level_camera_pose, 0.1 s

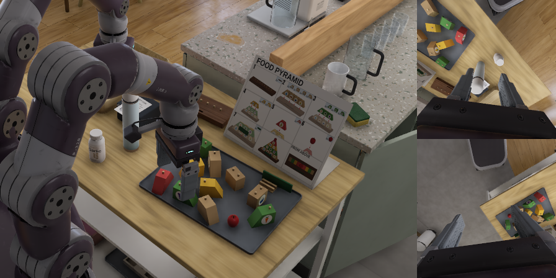R -4 853 845, 0 100 0, -48 0 88, 94. L -177 950 1289, 0 100 0, -99 0 11, 51. Base. Camera 1284, 5 66 75, 100 -7 0
R499713461500600500452500588094 L456737572500600500401500511051 B500500500

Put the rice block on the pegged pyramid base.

L456738572500600500401500511051 B490534437
